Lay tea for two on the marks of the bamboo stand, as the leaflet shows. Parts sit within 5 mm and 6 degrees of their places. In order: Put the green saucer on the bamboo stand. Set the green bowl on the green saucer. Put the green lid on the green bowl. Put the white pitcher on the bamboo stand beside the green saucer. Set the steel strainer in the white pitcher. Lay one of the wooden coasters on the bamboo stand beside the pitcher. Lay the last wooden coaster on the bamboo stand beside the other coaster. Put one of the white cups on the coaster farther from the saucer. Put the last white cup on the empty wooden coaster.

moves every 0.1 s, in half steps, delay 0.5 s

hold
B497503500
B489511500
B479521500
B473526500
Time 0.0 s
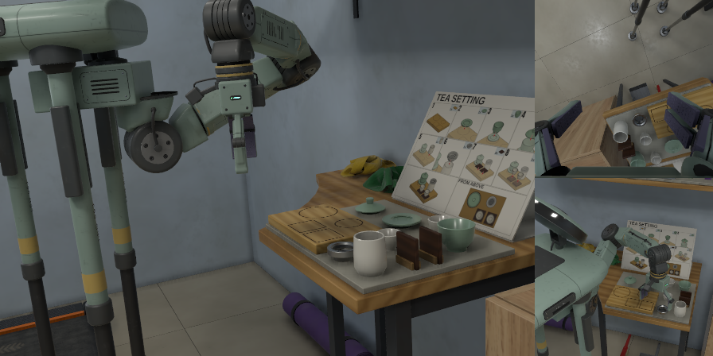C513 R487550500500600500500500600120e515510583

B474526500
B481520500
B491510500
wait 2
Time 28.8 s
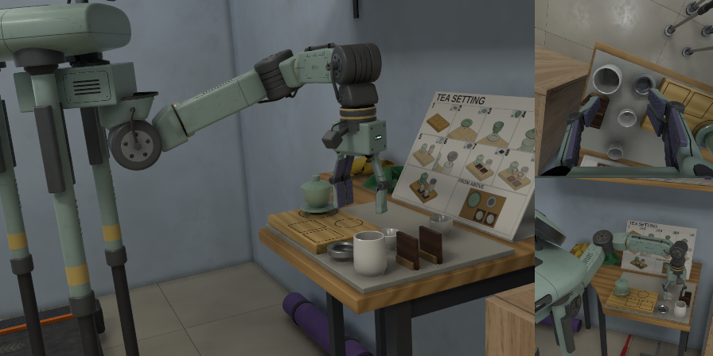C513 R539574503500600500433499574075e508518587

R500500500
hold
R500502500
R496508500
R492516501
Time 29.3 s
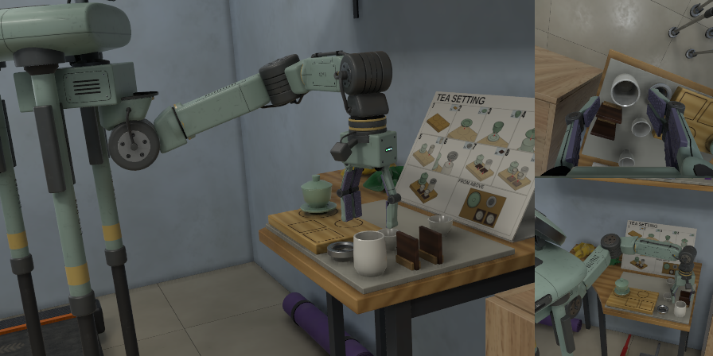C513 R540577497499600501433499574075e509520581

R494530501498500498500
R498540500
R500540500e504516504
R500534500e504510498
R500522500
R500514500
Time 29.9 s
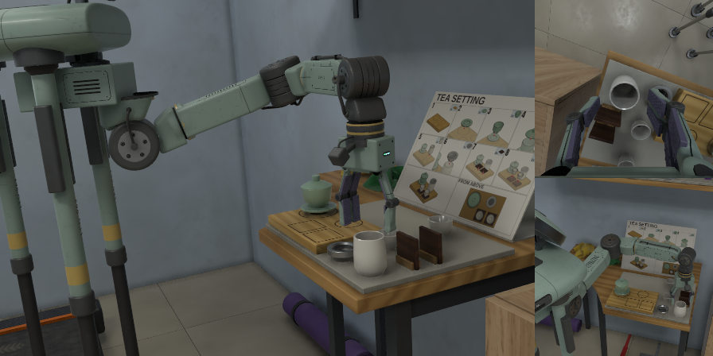C513 R539579497500600500433500575075e510521582

hold
hold
R500500500500500500475
hold
hold
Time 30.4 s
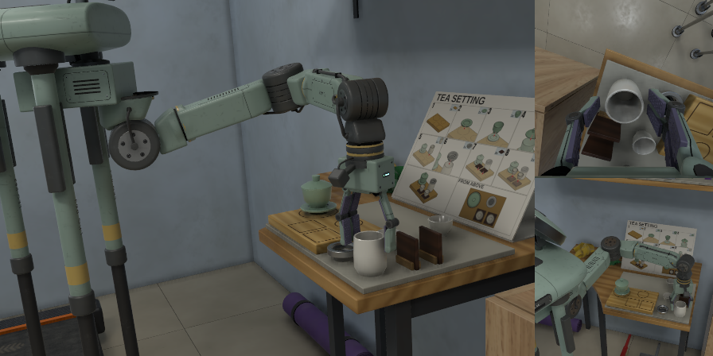C513 R539588497500600499433501574075e510525583

hold
hold
hold
hold
R500502500500500500494
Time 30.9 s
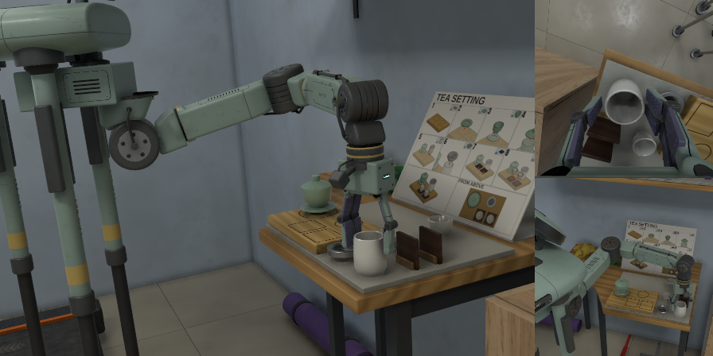C513 R539588497500600499433501574065e511525583

hold
hold
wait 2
R500488502
R500474504
R500452516
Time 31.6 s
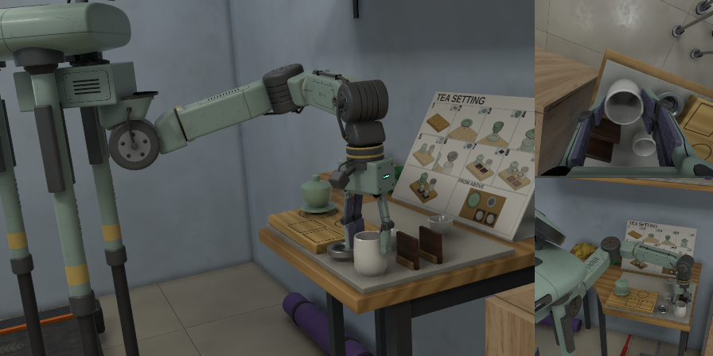C513 R539588497500600499433501574054e511526583

R497438532e487466527
R496442563e481466552
R497458587e475476575
R498478601500500502500e472488585
R497492607502500502500e469496588
R495498609e465500588
R495504609e458502587
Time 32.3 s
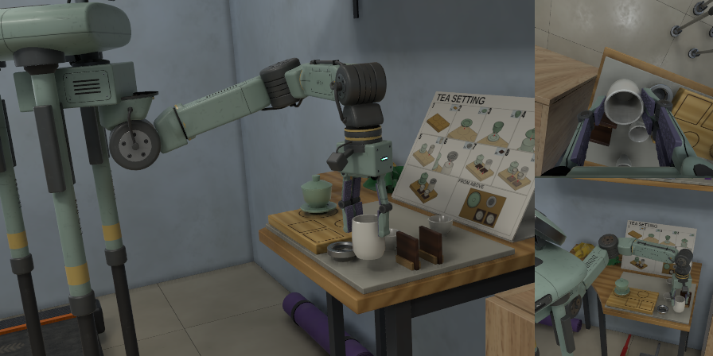C513 R539579500501600499433501574054e509521586

R497506605e456506583
R496512601e457514575
R498518583e464516560
R498524561e472512541
R500524536
